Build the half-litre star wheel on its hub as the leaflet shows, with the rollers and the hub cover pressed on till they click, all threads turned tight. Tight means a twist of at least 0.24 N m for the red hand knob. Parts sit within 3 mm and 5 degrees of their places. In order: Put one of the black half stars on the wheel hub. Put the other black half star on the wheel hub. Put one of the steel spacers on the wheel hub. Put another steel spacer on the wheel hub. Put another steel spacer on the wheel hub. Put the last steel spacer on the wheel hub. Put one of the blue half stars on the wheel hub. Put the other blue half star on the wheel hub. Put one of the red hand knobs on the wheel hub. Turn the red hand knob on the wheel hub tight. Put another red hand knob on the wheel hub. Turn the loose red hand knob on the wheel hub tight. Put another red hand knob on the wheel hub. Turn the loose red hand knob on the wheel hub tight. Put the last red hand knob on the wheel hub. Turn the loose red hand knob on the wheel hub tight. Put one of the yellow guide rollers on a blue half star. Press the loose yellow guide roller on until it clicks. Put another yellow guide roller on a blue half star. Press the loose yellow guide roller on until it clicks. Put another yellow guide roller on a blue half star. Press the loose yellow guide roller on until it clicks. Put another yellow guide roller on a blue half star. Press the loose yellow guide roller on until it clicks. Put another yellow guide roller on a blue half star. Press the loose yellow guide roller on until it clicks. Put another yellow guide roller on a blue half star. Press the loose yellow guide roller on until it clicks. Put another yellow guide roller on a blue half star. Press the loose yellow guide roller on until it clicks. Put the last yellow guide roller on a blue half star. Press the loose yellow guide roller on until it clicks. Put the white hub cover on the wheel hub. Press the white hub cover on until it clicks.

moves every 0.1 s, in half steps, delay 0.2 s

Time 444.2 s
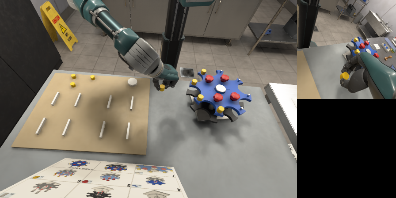C554 R521611348499600501586500551014t514530624i523558625m506560625r490543556l478541551e450543389

R635476466498496499500e597500426
R634478468500494500500e608502430
R634480468e614500439
R635482466498496499500e621498446
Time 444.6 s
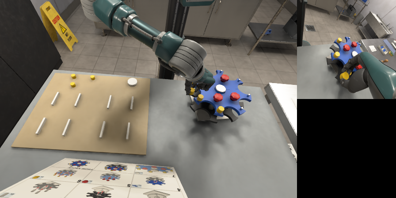C554 R549606340499600500584501554014t514530624i523558625m506560625r490543556l478541551e469543372

R635484466498496499500e628504457
R630490469498494499500t503515496e633506467
R610506476e617510481
R584520481498496499500e595516494
